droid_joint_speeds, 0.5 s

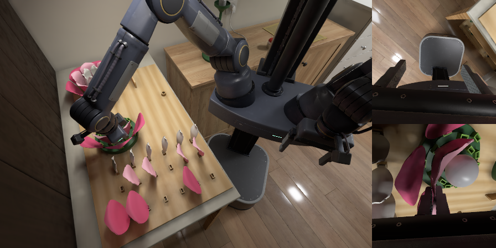R joints 15 39 -18 83 -25 68 13, 408 -473 123, -36 -14 -92, -41 -87 29, 6. L joints -32 14 -2 127 -22 51 45, 302 101 203, 0 0 -100, 0 -100 0, 100. Torso joints 570. Base. Camera 666 -121 684, -55 -22 -80, -39 92 2

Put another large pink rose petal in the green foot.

[0.00, 0.00, 0.00, 0.00, 0.00, 0.00, 0.00, 0.78, 0.00, 0.00, 0.00, 0.00, 0.00, 0.00, 0.00, 0.09, 0.000, 0.000, 0.000, 0.000]
